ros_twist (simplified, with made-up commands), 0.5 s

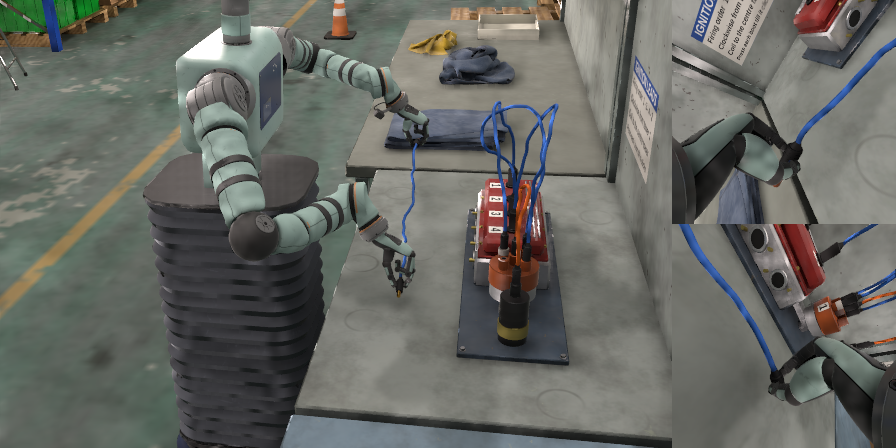R 404 -240 850, 1 -26 -96, 100 3 0, 3, tips 13 30 104, 13 52 105, 6 37 53. L 383 387 931, -1 19 -98, -100 -4 0, 5, tips 13 -27 103, 13 -52 104, 6 -38 53. Base. Camera 572 -1705 1729, -18 88 -45, 98 18 -4

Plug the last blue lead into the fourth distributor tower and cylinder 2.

right_twist: {linear: {x: 0.061, y: 0.003, z: 0.193}, angular: {x: 0.72, y: 0.03, z: 0.00}}
right_gripper: {position: 0.000}
right_thumb: {thumb_x: 0.000, thumb_y: 0.000, thumb_z: 0.000}
right_index: {index_x: 0.000, index_y: 0.000, index_z: 0.000}
right_middle: {middle_x: 0.000, middle_y: 0.000, middle_z: 0.000}
left_twist: {linear: {x: 0.062, y: -0.018, z: 0.115}, angular: {x: -0.71, y: -0.03, z: -0.01}}
left_gripper: {position: 0.000}
left_thumb: {thumb_x: 0.000, thumb_y: 0.000, thumb_z: 0.000}
left_index: {index_x: 0.000, index_y: 0.000, index_z: 0.000}
left_middle: {middle_x: 0.000, middle_y: 0.000, middle_z: 0.000}
cmd_vel: {linear: {x: 0.000, y: 0.000}, angular: {z: 0.000}}
